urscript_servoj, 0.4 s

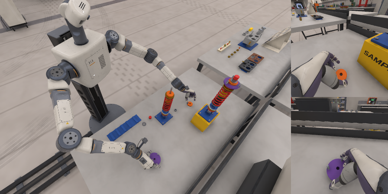R joints 68 42 -106 74 17 -25 132, 692 -234 28, 29 50 -82, 87 -50 0, 66, tips 15 -8 124, 15 101 125, 6 44 74, -10 40 66, -21 39 59. L joints 53 36 -67 59 20 -42 113, 758 338 49, 47 -32 -82, -57 -82 0, 41, tips 15 -8 125, 15 -85 125, 7 -44 74, -10 -40 66, -21 -39 60. Torso joints 680. Base. Camera 721 -455 987, -28 54 -80, 87 49 3
servoj([1.1950, 0.7245, -1.8530, 1.2930, 0.3005, -0.4392, 2.3035]) # right
rq_move(80) # right
set_thumb([0.015, -0.008, 0.124]) # right
set_index([0.015, 0.101, 0.125]) # right
set_middle([0.006, 0.044, 0.074]) # right
set_ring([-0.010, 0.040, 0.066]) # right
set_little([-0.021, 0.039, 0.059]) # right
servoj([0.9256, 0.6284, -1.1748, 1.0231, 0.3522, -0.7264, 1.9704]) # left
rq_move(145) # left
set_thumb([0.015, -0.008, 0.125]) # left
set_index([0.015, -0.085, 0.125]) # left
set_middle([0.007, -0.044, 0.074]) # left
set_ring([-0.010, -0.040, 0.066]) # left
set_little([-0.021, -0.039, 0.060]) # left
set_torso([0.680])
set_base([0.000, 0.000, 0.0000])

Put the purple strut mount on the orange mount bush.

servoj([1.1871, 0.7102, -1.8701, 1.2701, 0.2629, -0.4264, 2.3496]) # right
rq_move(85) # right
set_thumb([0.015, -0.005, 0.124]) # right
set_index([0.015, 0.099, 0.125]) # right
set_middle([0.006, 0.044, 0.073]) # right
set_little([-0.022, 0.039, 0.059]) # right
servoj([0.9265, 0.6297, -1.1746, 1.0258, 0.3535, -0.7283, 1.9696]) # left
rq_move(144) # left
set_thumb([0.015, -0.008, 0.124]) # left
set_torso([0.679])
set_base([0.000, 0.000, -0.0003])
